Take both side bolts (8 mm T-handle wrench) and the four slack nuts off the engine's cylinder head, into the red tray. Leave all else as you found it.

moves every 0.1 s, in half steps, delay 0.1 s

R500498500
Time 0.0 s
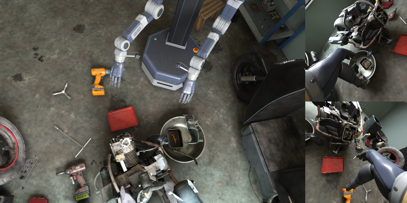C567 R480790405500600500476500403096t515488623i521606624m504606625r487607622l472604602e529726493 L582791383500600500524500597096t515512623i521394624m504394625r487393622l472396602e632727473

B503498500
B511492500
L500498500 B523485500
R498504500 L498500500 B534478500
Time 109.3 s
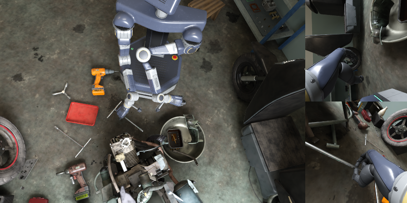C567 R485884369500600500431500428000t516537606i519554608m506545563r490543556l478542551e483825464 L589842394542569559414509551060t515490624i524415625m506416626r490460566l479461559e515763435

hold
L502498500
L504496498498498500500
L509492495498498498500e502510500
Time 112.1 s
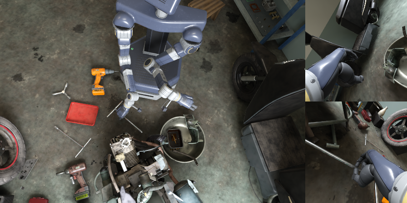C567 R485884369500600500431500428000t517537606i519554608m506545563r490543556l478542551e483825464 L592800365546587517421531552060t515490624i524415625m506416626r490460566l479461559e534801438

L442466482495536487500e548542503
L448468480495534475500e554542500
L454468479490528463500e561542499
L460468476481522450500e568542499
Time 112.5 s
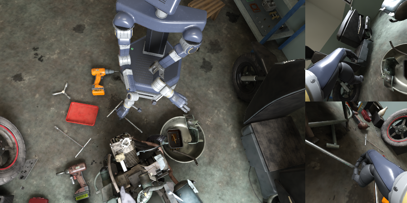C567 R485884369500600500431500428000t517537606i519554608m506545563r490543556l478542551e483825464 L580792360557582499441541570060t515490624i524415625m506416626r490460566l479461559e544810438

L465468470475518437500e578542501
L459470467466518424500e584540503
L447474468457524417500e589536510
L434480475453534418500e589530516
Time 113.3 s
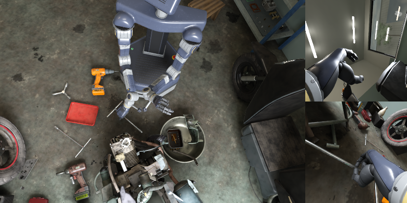C567 R485884369500600500431500428000t517537606i519554608m506545563r490543556l478542551e483825464 L557779347582482445541585534060t515490624i524415625m506416626r490460566l479461559e578824442

L446494498480552460500e538504522
L447502502490548465500e530502521
L447512506496546465500e524502523
L447520510500546468500e518502522
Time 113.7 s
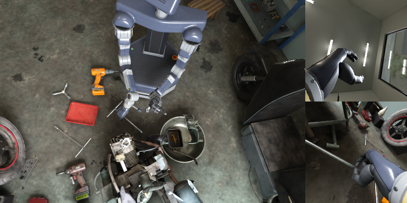C567 R485884369500600500431500428000t517537606i519554608m506545563r490543556l478542551e483825464 L542777345546453425572569500060t515490624i524415625m506416626r490460566l479461559e586825447

L444526516505542470500e514500520
L443526522507540473500
Ri503487490 L445526524509538473500
L445530524511534473500
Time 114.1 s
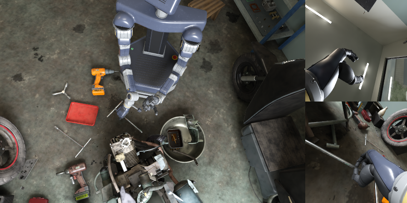C567 R485884369500600500431500428000t517537606i519554608m506545563r490543556l478542551e483825464 L528783348508449414582552477060t515490624i524415625m506416626r490460566l479461559e589825452

L447530524511530475500
L451532523511528473500
L458530517509524471500e506500497
L465528510505516468500e509500489
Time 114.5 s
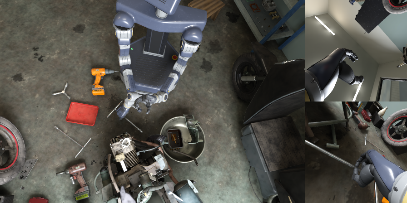C567 R485884369500600500431500428000t517536606i519554608m506545563r490543556l478542551e483825464 L516790353478458412584538461060t515490624i524415625m506416626r490460566l479461559e590825454

L470530503502512462500e514500481
L478526496494506459500e519500474
L490522485487498456500e526498467
L502520478479494453500e534494462
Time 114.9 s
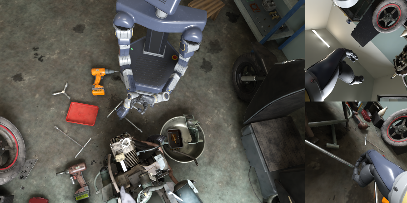C567 R485884369500600500431500428000t517536606i519554608m506545563r490543556l478542551e483825464 L509797354461467414588515454060t515490624i524415625m506416626r490460566l479461559e592825451

L513518475473490451500e543492458
L523520472469488450500e551488461
L531522473467488450500e554484464
L537524474467490452500e556482468
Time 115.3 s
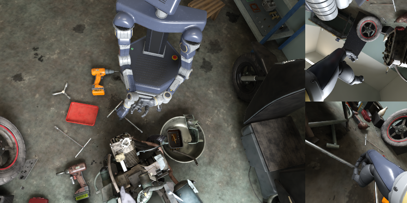C567 R485884369500600500431500428000t517536606i519554608m506545563r490543556l478542551e483825464 L511801349455466417589474462060t515490624i524415625m506416626r490460566l479461559e601823443

L543528477469490454500e557480474
L546530481471490457500e558476482
L548528485472490459500e556476488
L549528489474492461500e553476492
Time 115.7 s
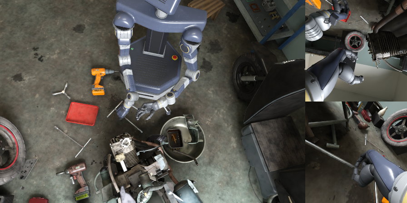C567 R485884369500600500431500428000t517536606i519554608m506545563r490543556l478542551e483825464 L520807344449464422576438479060t515490624i524415625m506416626r490460566l479461559e613819437

L549530491476494463500e551474496
L549530495478494465500e546474499
L546528499481496468500e542476505
L544526503483496472500e538478506
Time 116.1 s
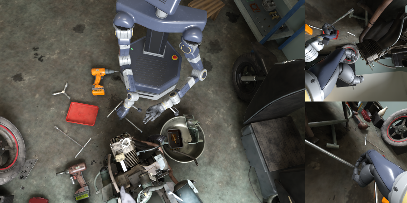C567 R485884369500600500431500428000t517536606i519554608m506545563r490543556l478542551e483825464 L530814342443465426555417497060t515490624i524415625m506416626r490460566l479461559e624813437

L542524505485498474500e535478508
L540524504486498476500e529480509
Rt503511496 L536522506488498479500e525482509
L531520507490500481500
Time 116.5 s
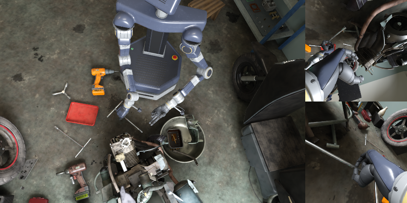C567 R485884369500600500431500428000t517536606i519554608m506545563r490543556l478542551e483825464 L539820343437468429537408508060t515490624i524415625m506416626r490460566l479461559e632808438

L527516509494500485500
L523512507493500487500
L517510506495500489500e514490504
L511508505497500492500
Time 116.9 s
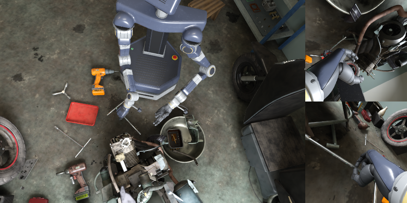C567 R485884369500600500431500428000t519536607i519554608m506545563r490543556l478542551e483825464 L545824344434472431526404514060t515490624i524415625m506416626r490460566l479461559e637805441

L508504505
L504500502498500498500
hold
hold
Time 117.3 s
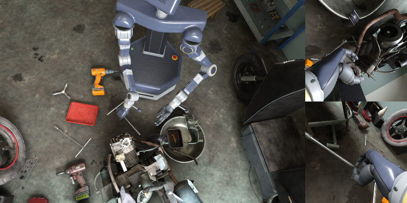C567 R485884369500600500431500428000t519536607i519554608m506545563r490543556l478542551e483825464 L547826345432473431522404516060t515490624i524415625m506416626r490460566l479461559e638804441

hold
hold
hold
L500498502
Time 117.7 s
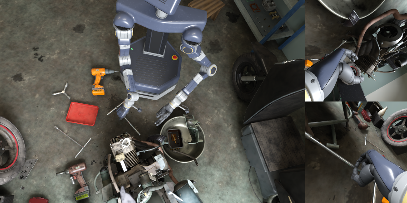C567 R485884369500600500431500428000t519536607i519554608m506545563r490543556l478542551e483825464 L547826345432473431522404516060t515490624i524415625m506416626r490460566l479461559e638804441

hold
hold
Rt501512494
Lt509496501i500495500m500498500
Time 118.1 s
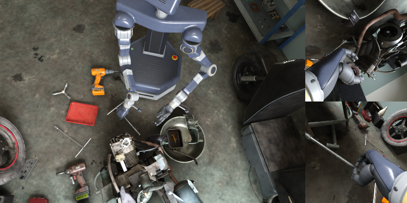C567 R485884369500600500431500428000t519536607i519554608m506545563r490543556l478542551e483825464 L547826345432473431522404516060t515490624i524415625m506416626r490460566l479461559e638804442

Lt536477497i501478496m500488501r499501511l500500502
Lt552454483i502461487m499467499r497486540l498498521
Lt543435465i502456479m498449488r493439552l490472543
Lt508431455i501470481m498449477r493405524l483427530
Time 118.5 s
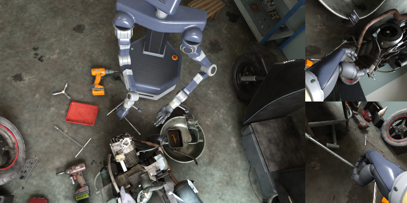C567 R485884369500600500431500428000t519536607i519554608m506545563r490543556l478542551e483825464 L547826345432473431522404516057t552468621i525392621m506400627r490461584l478463566e638804442

Lt485450466i501482485m499468479r495414488l483424504
Lt490479484i501491491l488453485
Lt494494496i500500499m500498498l497486489
Lt500501500i499521512m500513509r501503502l499499498
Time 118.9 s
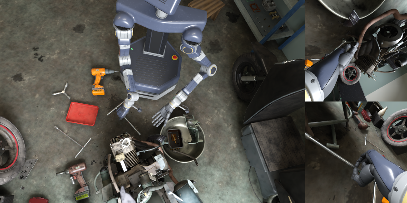C567 R485884369500600500431500428000t519536607i519554608m506545563r490543556l478542551e483825464 L547826345432473431522404516031t561399576i526358599m505349604r482359602l460384592e638804442

Lt502503502i497545513m500539516r502526514l502511506
Lt502504503i497547504m500555508r504549512l506530509
Lt503504503i498534495m500546498r503551501l507539504
Lr502535492l506533494
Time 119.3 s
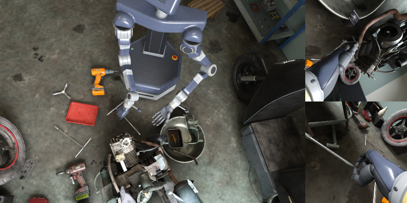C567 R485884369500600500431500428000t519536607i519554608m506545563r490543556l478542551e483825464 L547826345432473431522404516000t563402577i524402612m505390619r485387614l462397597e638804442

Li500508496m500510496l503518493
Lt501501501m500504497
Lr500501499l500502499
R502484502 Lm500501499
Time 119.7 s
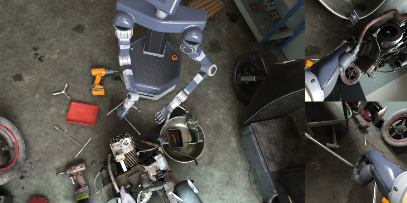C567 R485884369500600500431500428000t519536607i519554608m506545563r490543556l478542551e483825464 L547826345432473431522404516000t564404579i523419605m505415612r487421606l468430592e638804442

R504466502500500498500
R506442503503502494500
R508424503505502494500
R510412503505502494500
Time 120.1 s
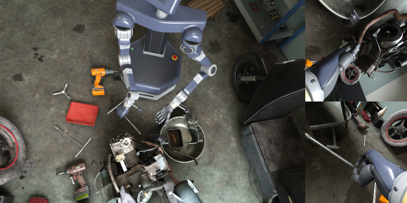C567 R486878369502600501430502429000t519536607i519554608m506545563r490543556l478542551e483825465 L547826345432473431522404516000t565405580i523420605m505416611r487422606l468431591e638804442

R510410503505502492500
R510410503505502492500t500512494
R510410503505502492500
R514416502507504493500
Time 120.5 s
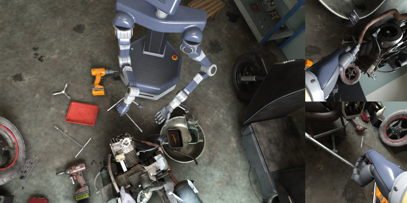C567 R488859370507600504429508430000t518536607i519554608m506545563r490543556l478542551e483825461 L547826345432473431522404516000t565405580i523420605m505416611r487422606l468431591e638804442

R518424500509504491500
R523432496509504487500
R527440495510506483500
R535448492512508481500
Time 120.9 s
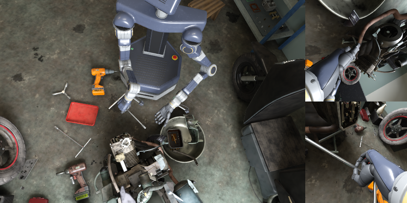C567 R492842370514599510428517433000t517536607i519554608m506545563r490543556l478542551e485823451 L547826345432473431522404516000t565405580i523420605m505416611r487422606l468431591e638804442

R540458488514508479500
R546468485517508478500
R548476483519510476500
R548482485519510476500
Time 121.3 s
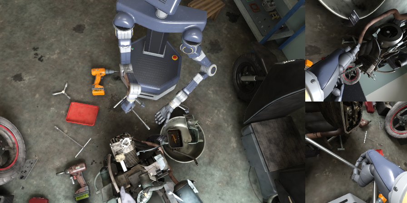C567 R501833368530594518428535440000t517536607i519554608m506545563r490543556l478542551e488819438 L547826345432473431522404516000t565405580i523420605m505416611r487422606l468431591e638804442

R540486486515508477500e534478469
R536490486512508479500e566478481
R542490484514508479500e592468484 L500500502
R552490484517510476500e593456480
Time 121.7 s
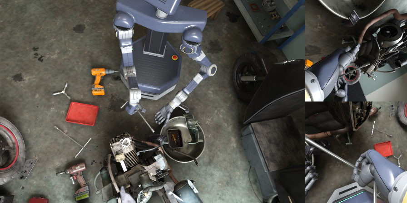C567 R511830365547584527432554450000t517536607i519554608m506545563r490543556l478542551e497813431 L547826345432473431522404516000t565405580i523420605m505416611r487422606l468431591e638804442

R556490484519510472500e575452474
R556490482519512472500e557452472
R558488482519512472500e539456470
R556488482519510472500e523460470
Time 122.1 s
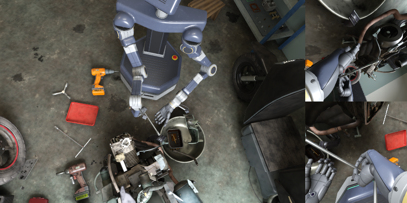C567 R524828362565568534442573464000t517536607i519554608m506545563r490543556l478542551e514803426 L547826345432473431522404516000t565405580i523420605m505416611r487422606l468431591e638804442

R546490487517510476500
R533490490512508483500
R519494494505504490500
hold
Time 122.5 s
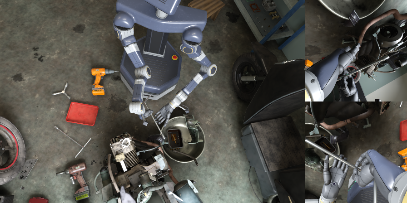C567 R535825359578551536454586478000t517537607i519554608m506545563r490543556l478542551e517797421 L547826345432473431522404516000t565405580i523420605m505416611r487422606l468431591e638804442

hold
hold
R498498502500500500500
L496496498
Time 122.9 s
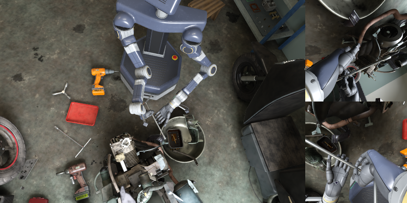C567 R536825358579550536455587479000t517537607i519554608m506545563r490543556l478542551e518796421 L547826345432473431522404516000t565405580i523420605m505416611r487422606l468431591e638804442

L489490491498498500500
L480484480
L469476466498496498500
L462470460496496498500
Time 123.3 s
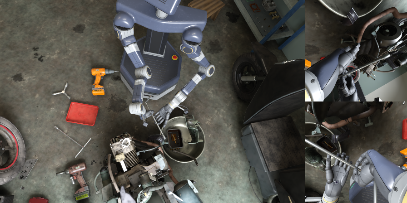C567 R536825358579550536455587479000t517537607i519554608m506545563r490543556l478542551e518796421 L545824343433473431522404517000t565405580i523420605m505416611r487422606l468431591e634807441

L462470462496494498500
L467474466
L478480477
L489486489
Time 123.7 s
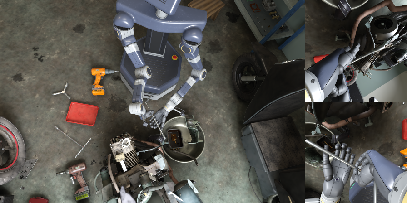C567 R536825358579550536455587479000t517537607i519554608m506545563r490543556l478542551e518796421 L537818334435472430520404520000t565405580i523420605m505416611r487422606l468431591e622815436

L496492496
L498496500
hold
Li499515491m500516491r501516491l502512492
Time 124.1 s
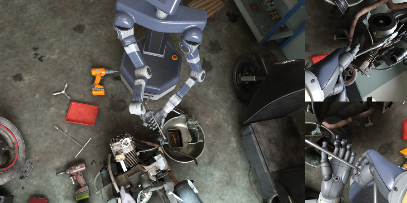C567 R536825358579550536455587479000t517537607i519554608m506545563r490543556l478542551e518796421 L536817332435472429519404520000t565405580i523420605m505416611r487422606l468431591e620815434

Li499524479m500527477r501525478l503519481
Li500521478m500524476r501522476l502516480
Li501512484m501515482r501513482l502510485
Lt499499500i501501499m500501498r500501499l500501499
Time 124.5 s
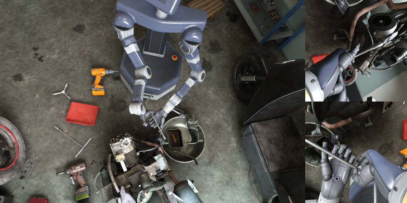C567 R536825358579550536455587479000t517537607i519554608m506545563r490543556l478542551e518796421 L536816333435472429520404520000t565405580i522443585m505441590r487445585l470449574e620815434

Lt497499499i500501498m500501498r500501498l500500499
Lt497498499i500501497m500501497r500501497l500500499
Lt497498499r500502496
Lt495498499i500501496m500502496r500501497l500501498
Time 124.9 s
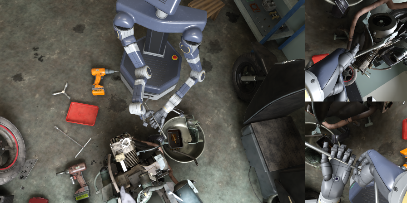C567 R536825358579550536455587479000t517537607i519554608m506545563r490543556l478542551e518796421 L536816333435472429520404520000t562403579i522446579m505446583r488449578l471452569e620815434

Li500501496m500501496r500501497
Lt496499499m500501496
Lt497499500i500501497m500501497r500501497l500500499
Lm500501497
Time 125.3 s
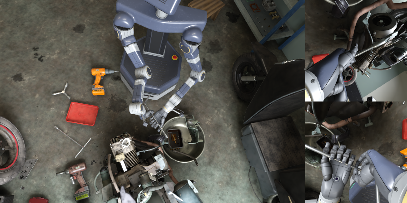C567 R536825358579550536455587479000t517537607i519554608m506545563r490543556l478542551e517796421 L536816333435472429519404520000t557401578i522448575m505448578r488451575l471452567e620815434

hold
Li500501497m500501497r500501497l500500499
Li500501496m500501496r500501496l500500498
L500498500500498500500m500500496
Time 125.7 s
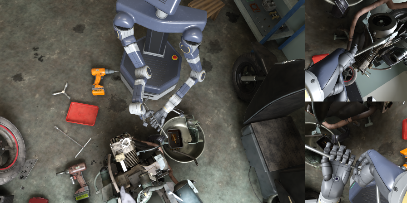C567 R536825358579550536455587479000t517537607i519554608m506545563r490543556l478542551e517796421 L536816333435472430519404520000t555400578i522449571m505449574r488452571l471452566e620815434

Li500500496m500500495r499500496l500500498
Li501500496m500500495r499500496l500500498
Li501500496m500500495r500500496
Lt503501500i500500496m500500496r500500496l500500498
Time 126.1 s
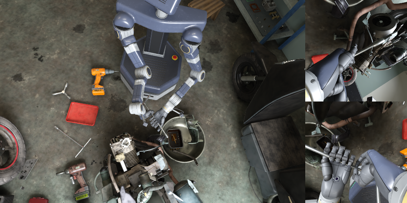C567 R536825358579550536455587479000t517537607i519554608m506545563r490543556l478542551e517796420 L536816332435472429519404520000t554400578i523450567m505449568r487452566l471452563e620815434

Lt506502501i500500496m500499496r500500496
Lt505502501i500499496m500499496r500500496l500500498
Li500499496m500499496r500499497
Rt502507496i502491494 Li500499496m500499495r500499497l500500498
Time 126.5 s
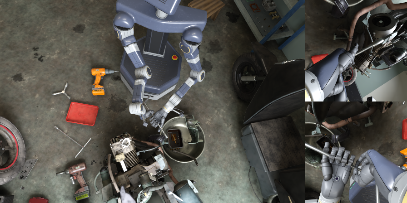C567 R536825358579550536455587479000t517537607i519554608m506545563r490543556l478542551e518796421 L536816332435472429519404520000t559402579i523450562m505450564r488452561l471452561e620815435

Rt500502499i500498499 Li500499496r500499496
Rt500499500i499501500 Li500499496m500499495l500500498
Rt499498500i498502500 L498498502i501499496r500499496
Rt500496500i499503499 Li501499496m500499495l499500498
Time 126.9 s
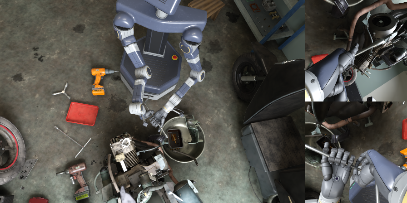C567 R536825358579550536455587479000t517535607i519556609m506545563r490543556l478542551e518796421 L536817332435472429519404520000t560402579i523452559m505452560r488453559l471452559e620815434

Rt500495500i499506500m500500501r500500501l500500501 Li500499496r499499496
Rt500489501i498515499m500499505r500499502l501498503 Lm500498496l500500498
Rt500492501i498512500m500500506r500498506l501497504 Lm500498496r500499496
Rt500496499i499506499m500500506r500499504l500499504 Lm500498496l500500498
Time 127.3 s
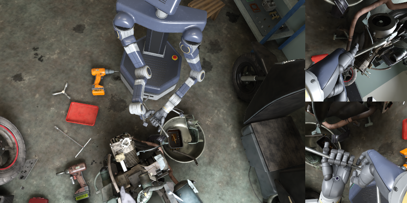C567 R536825358579550536455587479014t517526607i518567608m506544566r490542558l478541553e518796421 L536817332435472429519404520000t560402579i523453556m505454557r487455556l470452557e620815435

Rt500499499m500500505l500499503 Lt499500500m500498496r500499496
Ri500499500m500499505r500500502 Lt497499499m500498496
Rl501500502 Lt497499499r500498496l500500498
Rr500500502 Lt497499499r500498496
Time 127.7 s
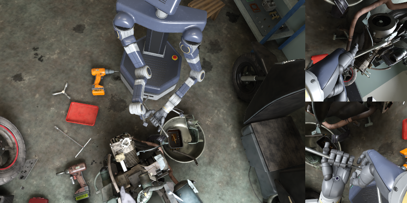C567 R536825358579550536455587479018t517524607i517570607m506544573r490541562l478539557e518796421 L536816332435472429519404521000t558401578i523453556m505455554r488456553l470452556e620816435

Rr500500502l500500502 Lt497499500
Rr500500502l500500502 Lt498499500r499498496l500500498
Rr500500502
Lr500498497
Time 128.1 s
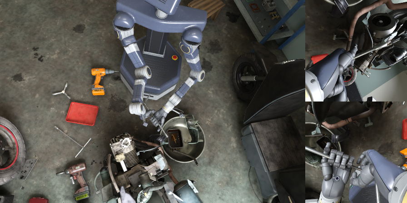C567 R536825358579550536455587479017t517524607i517569608m506544574r490541565l478539559e518796421 L536816332435472429519404521000t555400578i523453556m505455553r487457550l470453555e620816435

Rr500499501 Lr500498497
R500500502 Lr500498497l500500498
hold
R500498502
hold
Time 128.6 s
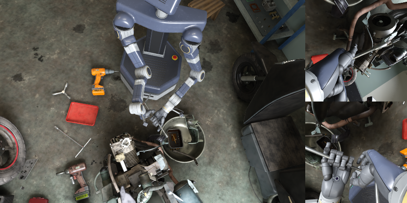C567 R536825359579550536455587479017t517524607i517569608m506544574r490540566l479539560e518796421 L536816332435472429519404521000t554400578i523453556m505455553r488457547l471454553e620816435

Ll500500498
R487490494
R469480487e504474480
R446468476e518446468
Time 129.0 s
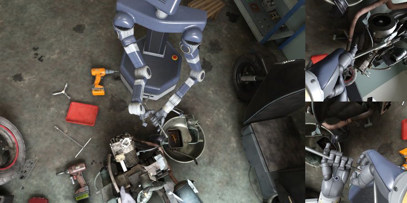C567 R534824358579550536455587479017t517524607i517569608m506544574r490540566l479539560e517796420 L536816332435472429519404521000t554400578i523453556m505455553r488457547l471455552e620816435

R427458472498500500500e513430457 Ll500499498
R413458472490500501500e494448461
R406466478484498502500e479476474
R399476485475498503500e470500483
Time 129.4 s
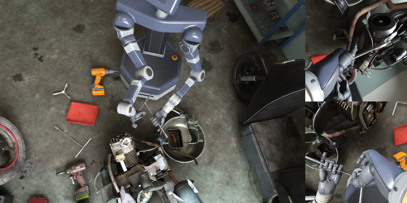C567 R518816352579552534455586475017t517524607i517569608m506544574r490540566l479539560e519784412 L536817332435472429519404521000t554400578i523453556m505455553r488457547l471455551e620815435

R396482491470500503500 Ll499499498
R396486495468500502500
R396488495468498502500
R394488492468498502500 L494492503l500499498
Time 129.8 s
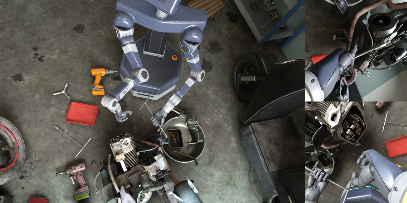C567 R495813349577559522454577456017t517524607i517569608m506544574r490540566l479539560e511786409 L536816332435472429519404521000t554400578i523453556m505455553r488458547l470456550e620815435

R394488494468500502500 L483484506506502503500
R396488495468500502500 L466468512511504505500
R396488495468498502500 L452452519515504506500l500499498
R396488493468498502500e447494484 L443446522517504506500
